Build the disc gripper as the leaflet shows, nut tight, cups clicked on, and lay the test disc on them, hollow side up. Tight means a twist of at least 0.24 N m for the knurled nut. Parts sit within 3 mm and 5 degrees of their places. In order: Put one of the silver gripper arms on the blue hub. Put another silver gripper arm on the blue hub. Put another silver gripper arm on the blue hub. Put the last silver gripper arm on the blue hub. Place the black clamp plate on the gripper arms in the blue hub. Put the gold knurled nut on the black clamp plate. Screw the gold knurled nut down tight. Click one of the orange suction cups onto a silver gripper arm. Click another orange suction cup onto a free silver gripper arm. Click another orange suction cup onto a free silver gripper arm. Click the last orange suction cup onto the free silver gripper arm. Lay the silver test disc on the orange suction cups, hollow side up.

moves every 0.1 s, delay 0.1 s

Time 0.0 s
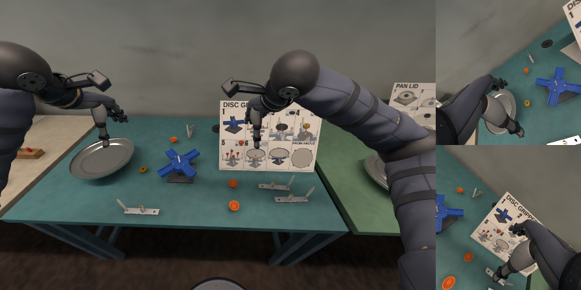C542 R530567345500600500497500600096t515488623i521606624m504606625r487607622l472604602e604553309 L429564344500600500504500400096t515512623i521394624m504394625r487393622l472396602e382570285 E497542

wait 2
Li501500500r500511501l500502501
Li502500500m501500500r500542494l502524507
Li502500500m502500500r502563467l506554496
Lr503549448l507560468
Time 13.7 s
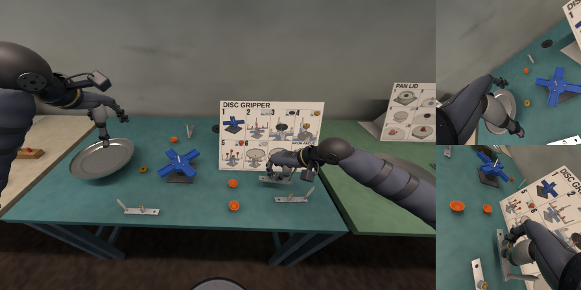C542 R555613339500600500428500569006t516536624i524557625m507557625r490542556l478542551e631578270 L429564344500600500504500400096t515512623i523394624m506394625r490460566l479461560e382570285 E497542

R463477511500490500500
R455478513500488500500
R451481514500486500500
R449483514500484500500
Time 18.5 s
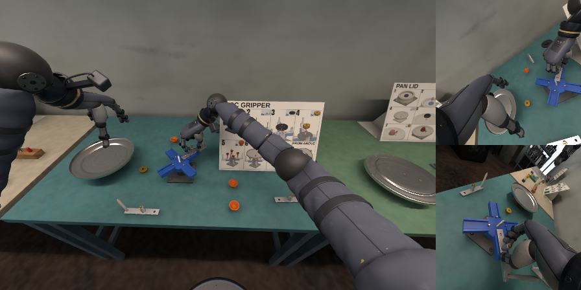C542 R478609370499600502400500491021t515529624i524565625m507565625r490540560l478539554e554576319 L429564344500600500504500400096t515512623i523394624m506394625r490460566l479461560e382570285 E497542

R500497500r500500502l501499504
R500491499r500500502l501499504
R500482499r500500502
R500473500r500500502
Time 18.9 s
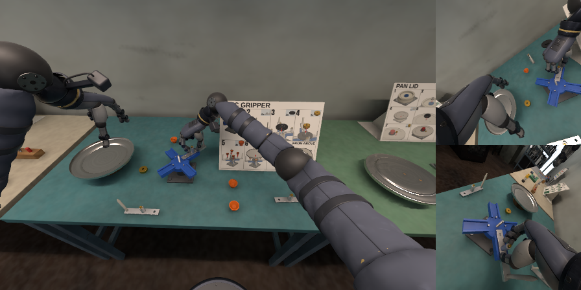C542 R478606370499600502400500491022t515528624i524565625m507565625r490540564l479539559e554575319 L429564344500600500504500400096t515512623i523394624m506394625r490460566l479461560e382570285 E497542

R506469497
R515470492e518488504
R528476487t500499500i500501500m500501500r500500501e530496502
R539483483500499500500
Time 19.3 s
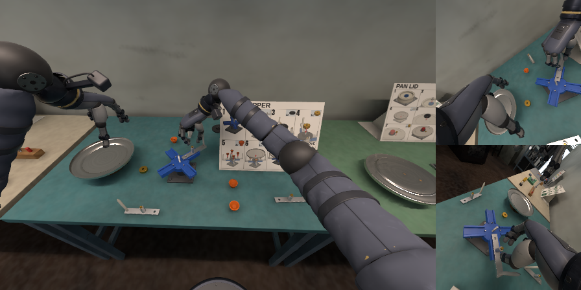C542 R482593368499600502400500491022t515528624i524565625m507565625r490540565l479539560e562570320 L429564344500600500504500400096t515512623i523394624m506394625r490460566l479461560e382570285 E497542

R546490479
R547495478499499500500
R547499478
R547501478499498499500
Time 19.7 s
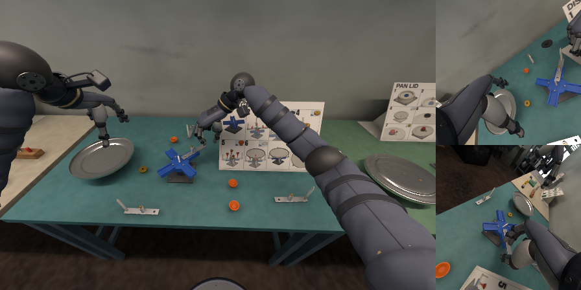C542 R501589359499600503401499490024t515527624i524566625m507566625r490540566l479539560e581576316 L429564344500600500504500400096t515512623i523394624m506394625r490460566l479461560e382570285 E497542

R547502478
R547503478498498500500
R547504478498498500500e541505477
R547505478
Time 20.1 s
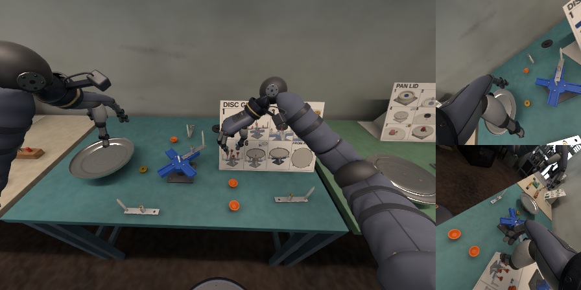C542 R519590350499600502401500488024t515527624i524566625m507566625r490540566l479539560e595579309 L429564344500600500504500400096t515512623i523394624m506394625r490460566l479461560e382570285 E497542

R547507478499498499500
R546508478
R546508478499498500500
R546509478
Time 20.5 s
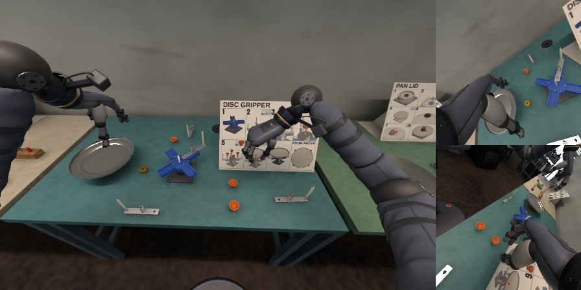C542 R542593339500600502401500485024t515527624i524566625m507566625r490540566l479539560e616580292 L429564344500600500504500400096t515512623i523394624m506394625r490460566l479461560e382570285 E497542

R546511479499499500500
R545514479498499499500
R541516481499498499500
R534517484
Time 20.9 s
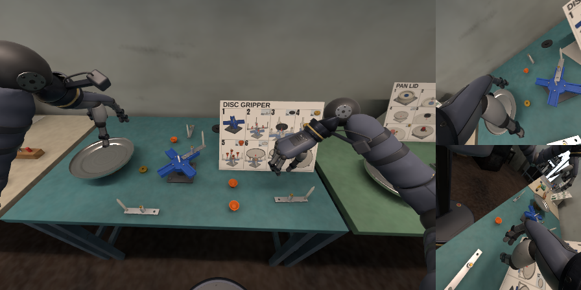C542 R560597330500600500401500483024t515527624i524566625m507566625r490540566l479539560e626579279 L429564344500600500504500400096t515512623i523394624m506394625r490460566l479461560e382570285 E497542

R523517489
R513516494499500500500
R506512498
R502507499
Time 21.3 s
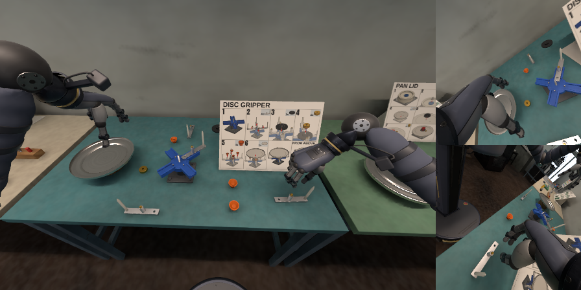C542 R571605325500600500402500482024t515527624i524566625m507566625r490540566l479539560e633576267 L429564344500600500504500400096t515512623i523394624m506394625r490460566l479461560e382570285 E497542

R500503500
R500501500
hold
hold
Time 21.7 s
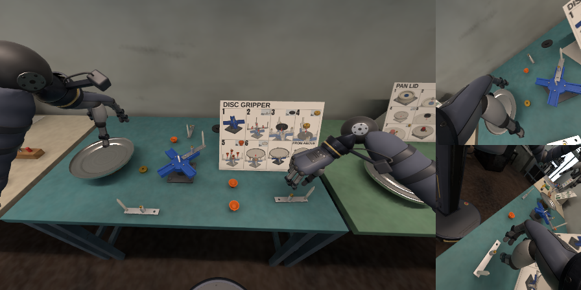C542 R571606324500600500402500482024t515527624i524566625m507566625r490540566l479539560e633576267 L429564344500600500504500400096t515512623i523394624m506394625r490460566l479461560e382570285 E497542

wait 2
R500505500
R500512500
R500522500
R500528500e500504495
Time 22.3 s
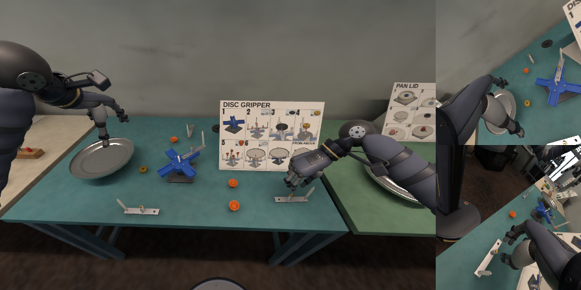C542 R571612324500600500402500482024t515527624i524566625m507566625r490540566l479539560e633577266 L429564344500600500504500400096t515512623i523394624m506394625r490460566l479461560e382570285 E497542

R500531500e500504496
R500530500
R500523500
R500515500
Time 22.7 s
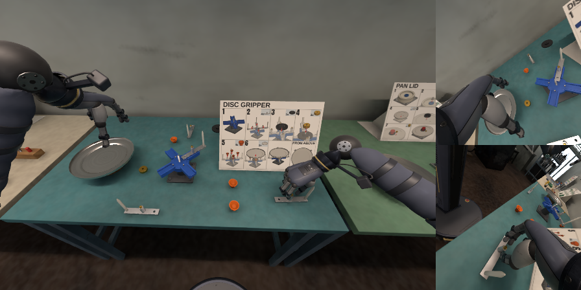C542 R571623325500600500402500482024t515527624i524566625m507566625r490540566l479539560e632579265 L429564344500600500504500400096t515512623i523394624m506394625r490460566l479461560e382570285 E497542

R500509500
R500504500
hold
hold
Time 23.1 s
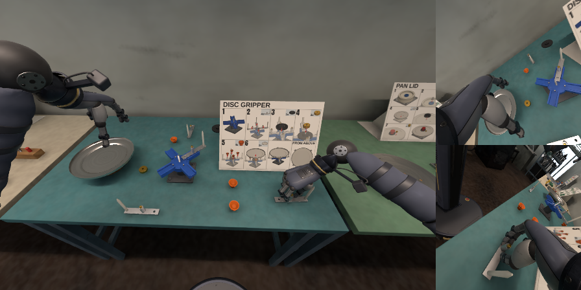C542 R571627325500600500402500482024t515527624i524566625m507566625r490540566l479539560e632580264 L429564344500600500504500400096t515512623i523394624m506394625r490460566l479461560e382570285 E497542

Rt500506500i500495500m500495500
hold
Rt500505500i500495500m500495500
Rt500505500i500495500m500495500
Rt500504500i500495500m500495500
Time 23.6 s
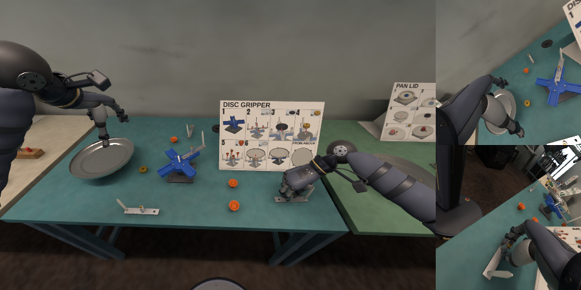C542 R571627325500600500402500482011t515534625i524560626m507560625r490540566l479539560e632580264 L429564344500600500504500400096t515512623i523394624m506394625r490460566l479461560e382570285 E497542

Rt500505500i500494500m500495500
Rt500500499i499499500m500494500
Rt500505499i499497499m499498499
Rt501510497i499496498m499497498r500501498l500501498
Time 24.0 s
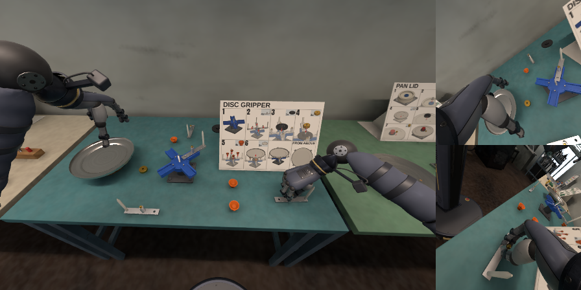C542 R571627325500600500402500482007t515534625i524557626m506556626r490540566l479539560e632580264 L429564344500600500504500400096t515512623i523394624m506394625r490460566l479461560e382570285 E497542

Rt501511497m499498498r500500497l501500497
Rr500500497l501500497
Rt501508497m500497498r500500497l501500497
Ri498495498r500500497
Rr500500497l500500498
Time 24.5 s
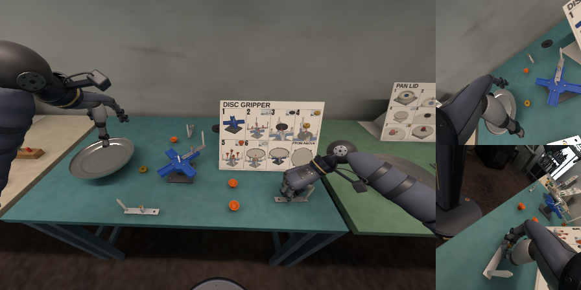C542 R571627325500600500402500482006t515536624i525558626m506556625r490540562l479539556e632580264 L429564344500600500504500400096t515512623i523394624m506394625r490460566l479461560e382570285 E497542

Rt500508498r500500497l500500498
R500498499
R500494499m500498499r500501498l500501498
R500488500
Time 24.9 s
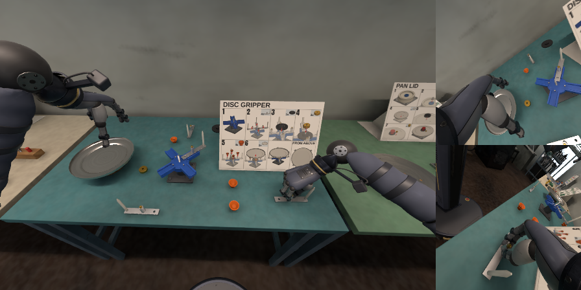C542 R571626324500600500402500482006t515536624i524558625m506556625r490540559l479539554e632580264 L429564344500600500504500400096t515512623i523394624m506394625r490460566l479461560e382570285 E497542

R500484500
R500481500r499501499l500501499
R500483500t501509497m500497499
R500490500t501510496i499494498m500496498r500501499l500501499
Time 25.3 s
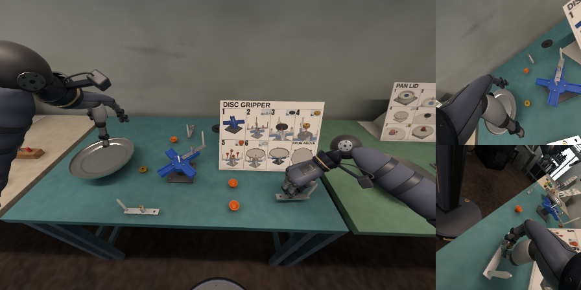C542 R571620324500600500402500482006t515536624i524558625m506556625r490541558l479540552e633578265 L429564344500600500504500400096t515512623i523394624m506394625r490460566l479461560e382570285 E497542

R500496500t501511496i499493498r500501499
hold
Rr500501499
Rr500501499
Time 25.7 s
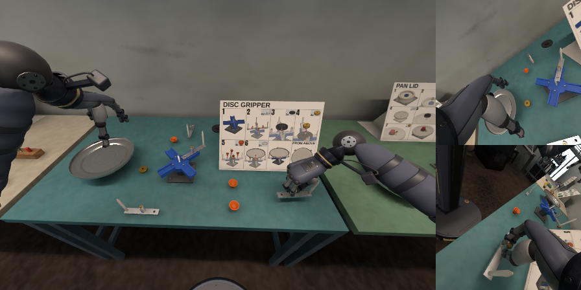C542 R571618324500600500402500482005t515537624i524557626m506556625r490542556l478541551e633578265 L429564344500600500504500400096t515512623i523394624m506394625r490460566l479461560e382570285 E497542

hold
R499496500
R497490501
R490484502500502500500
R480479504500504500500
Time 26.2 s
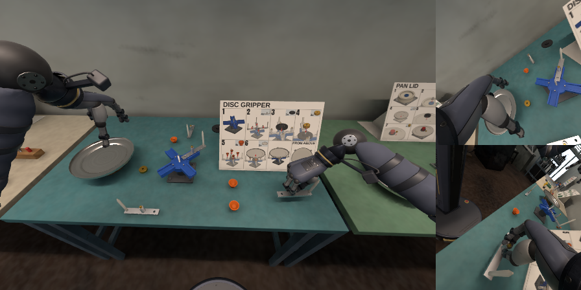C542 R570615325500600500402500483005t515537624i524557626m506556625r490543556l478541551e632578266 L429564344500600500504500400096t515512623i523394624m506394625r490460566l479461560e382570285 E497542

R469477506500506500500
R459479509500509500500
R453481510500512500500
R450484510500513501500
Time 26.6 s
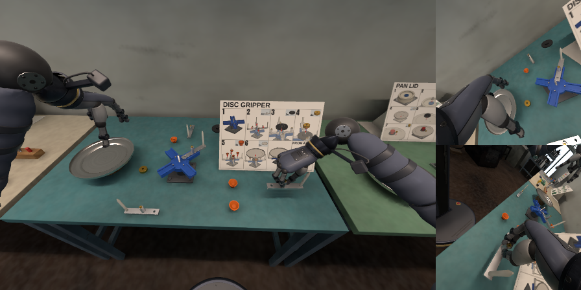C542 R558606328500600500400500492005t515537624i524557626m506556625r490543556l478541551e628580274 L429564344500600500504500400096t515512623i523394624m506394625r490460566l479461560e382570285 E497542

R449486510500514501500
R449488510499515500500
R449490510499515501500
R449491510500515501500
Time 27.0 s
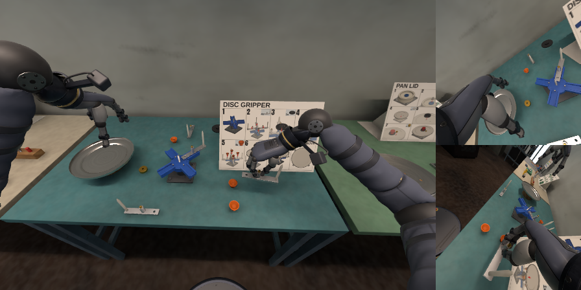C542 R536600333500600499401500513005t515537624i524557626m506556625r490543556l478541551e616584289 L429564344500600500504500400096t515512623i523394624m506394625r490460566l479461560e382570285 E497542

R449492510500516501500
R449494511500516501500
R449496511500515500500
R449497510500515500500
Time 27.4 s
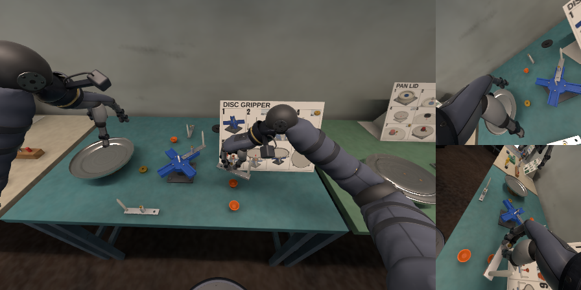C542 R510597338498600498408499538005t515537624i524557626m506556625r490543556l478541551e596585306 L429564344500600500504500400096t515512623i523394624m506394625r490460566l479461560e382570285 E497542

R449498510501514501500
R449501511501512501500
R453505510500510500500
R460509508500508500500
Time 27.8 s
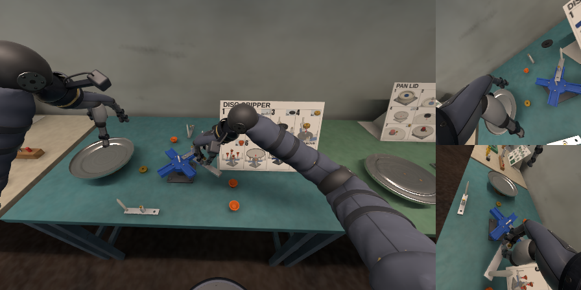C542 R490596343498600499416499554005t515537624i524557626m506556625r490543556l478541551e581585312 L429564344500600500504500400096t515512623i523394624m506394625r490460566l479461560e382570285 E497542

R471512506500506501500
R484514504500504501500
R495512502
R499507501
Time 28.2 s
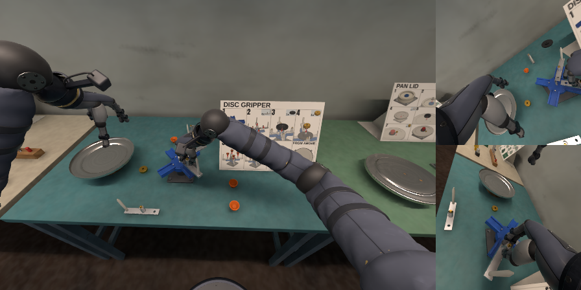C542 R477601345497600498421499562005t515537624i524557626m506556625r490543556l478541551e569586314 L429564344500600500504500400096t515512623i523394624m506394625r490460566l479461560e382570285 E497542

R500504500
hold
Rt501510497i498492497
hold
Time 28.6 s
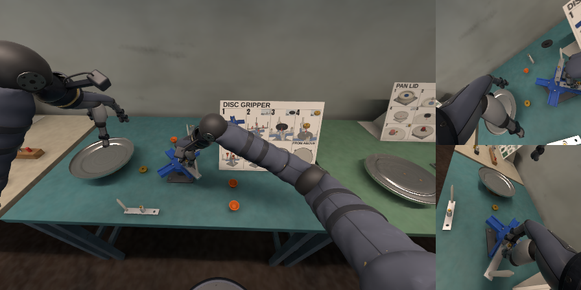C542 R476603346497600498421499562005t515537624i524557626m506556625r490543556l478541551e569587314 L429564344500600500504500400096t515512623i523394624m506394625r490460566l479461560e382570285 E497542

hold
hold
R501503500500502500500
R501507501500503501500
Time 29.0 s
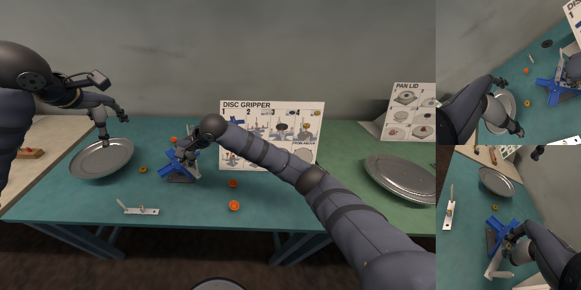C542 R476603346497600499422498562005t515536624i524557625m506556625r490543556l478541551e569588314 L429564344500600500504500400096t515512623i523394624m506394625r490460566l479461560e382570285 E497542

R501508500500502501500
R501507500
R500506500
R500505500
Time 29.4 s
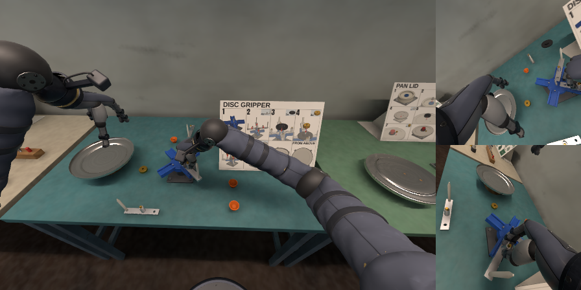C542 R477606346496600499423498564005t515536624i524557625m506556625r490543556l478541551e569589313 L429564344500600500504500400096t515512623i523394624m506394625r490460566l479461560e382570285 E497542

R500503500
R500502500
hold
hold
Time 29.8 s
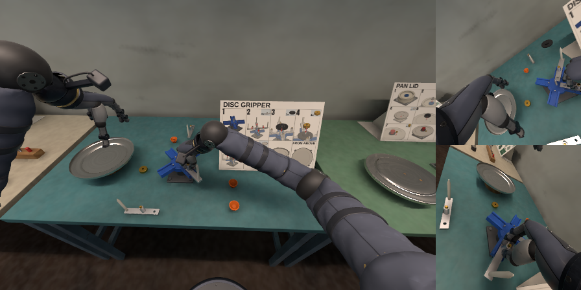C542 R477608346496600499423498564005t515536624i524557625m506556625r490543556l478541551e570590312 L429564344500600500504500400096t515512623i523394624m506394625r490460566l479461560e382570285 E497542

hold
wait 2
Rt501505499i499496499m500498500 L501503497t500492501i500511501m500508500e496499495
R500499500t500499500i500499500m500499500 L502507494500502500500t500488501i500515501m500512500e493498490
R500494499t500499500i500501500m500502500 L503512489500504500500t500487501i501513500m500512500e488498483
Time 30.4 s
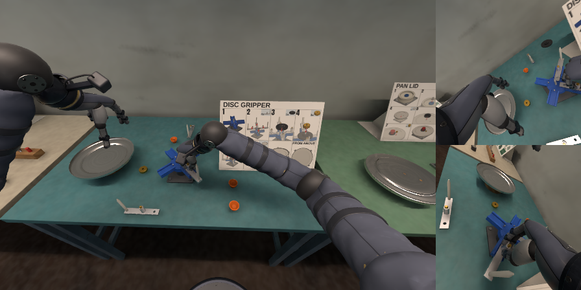C542 R477608346496600499423498564006t515536624i524557626m506556625r490543556l478541551e570590312 L429565343500600500503500400092t515507624i523402626m506399625r490460566l479461560e381570284 E497542

R500487499t500498500i500503500m500503500 L504516486500507500500t500488500i501511500m500512500e484496477
R500477500t500497500i500504500m500504500 L505521482500510500500t500487500i500512500m500512500e482496471
R502470501t500494500i500507500m500506500r500499502l500499501 L506523480500513499500t500488500i500512500m500512500e483500467
R511467503t500495500m500506500r500497503l501497503 L506525479500516499500t500488500i500512500m500512500
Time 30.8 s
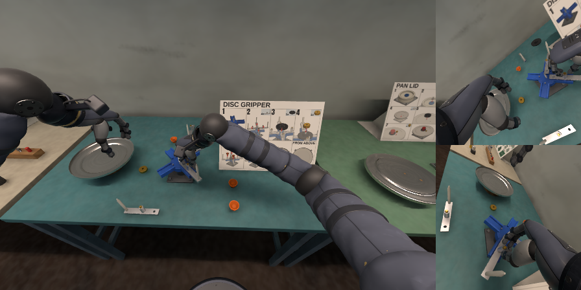C542 R477601346496600499423498564013t514532624i524561626m506560625r490543556l478541551e569587314 L431573337499600500491500400059t515491624i524419625m506415625r490460566l479461560e375568274 E497542

R523468505t501498500i500502500m500503500r500498506l501498505 L506525478500517500500t500490500i500512500m500512500
R538476501500501499500t501492500i500508500m500509500r500499504l500499503 L507525478500518500500t500491500i500505500m500512500
R549483494t500488500i500512500m500513500l500500502 L507525479500518500500t500491500i500506500m500505500
R552489486500501499500t500489500r500500502l500500502 L507525480500518500500t500497500m500505500
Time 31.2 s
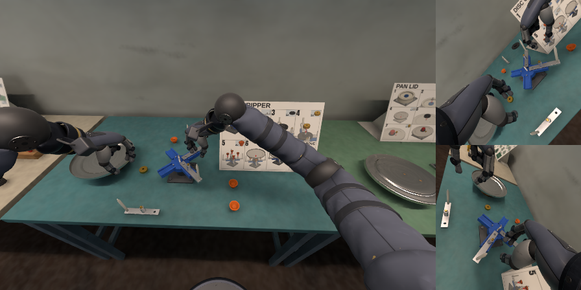C542 R492588346496600499424498565034t515522625i524572626m506572625r490540561l478539556e580581314 L434586326499600500461500408031t515477625i524431625m506431625r490460566l479461560e367568256 E497542

R552493481500501499500 L506526480500518499500t500496500i500503500
R551495477500501499500r500500502l501500502 L505527481500517499500t500497499i500502499m500503499r500500499
R550497475500501499500r500500502 L505527483500515500500t501490497i499505498m500505498r500500497l500499498
R550498474499501498500r500500502l500500502 L504525486499512500500t500499500i500499500m501500500r500500499l500499500
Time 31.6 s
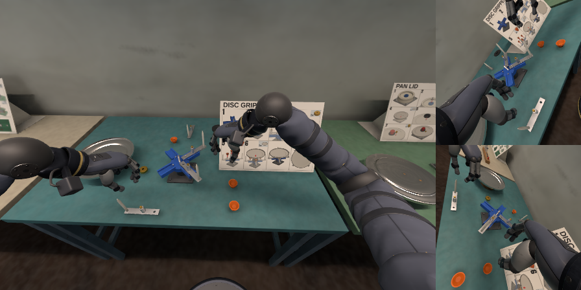C542 R514585336497600501425497566046t515516624i524577626m506577625r490540564l479539558e599582305 L437598318500600501439500421021t515471623i524436624m506435624r490460565l479461559e364561244 E497542

R550499474499501498500r500500502e547494469 L503522490499508500500i500498501r500500501
R549500473 L502517495500505500500m500498501l500500501
R548499473499501499500 L501512497500503500500
R543498476500501499500 L500507499
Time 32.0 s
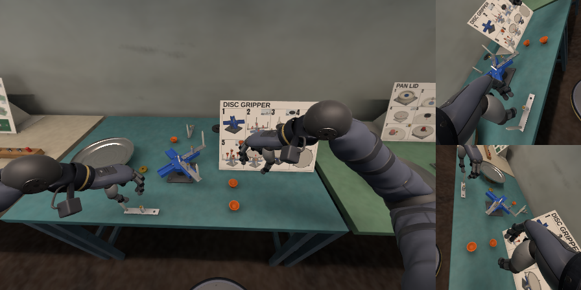C542 R533584326499600501426499567046t515516624i524577626m506577625r490540566l478539559e615580294 L437605315500600500432500427024t515472624i524434625m506434625r490460566l479460560e364560242 E497542

R536499480500501499500
R526499486 L499501500
R517499492
R510500496
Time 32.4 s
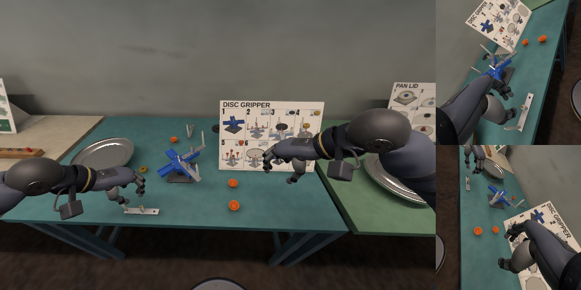C542 R547584318500600501427499568046t515516624i524577626m506577625r490540566l478539559e629574276 L437606315500600500432500427024t515472624i524434625m506434625r490460566l479461560e364560242 E497542

R505500498
hold
hold
R500500500
hold
